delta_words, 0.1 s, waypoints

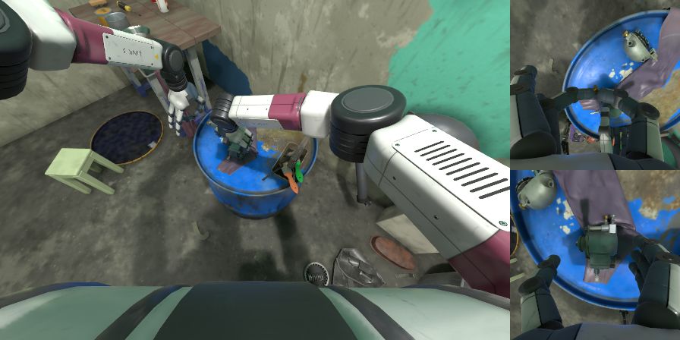R -83 552 432, -3 94 34, 94 14 -31, 109, tips 0 -64 145, 23 63 147, 0 62 147, -23 62 147. L -236 491 491, 0 100 8, 71 -6 70, 3, tips 0 13 129, 23 -87 140, 0 -8 130, -23 -86 141. Camera 665, 0 88 47, 100 0 0

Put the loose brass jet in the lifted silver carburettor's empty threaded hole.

R left 1 down 34 away 12 tipnear 1 tipright 1 open 1t500500500i500500500m500500500r500500500 L up 1 tipaway 0 close 3t500498499i500500500m500503499r500500500
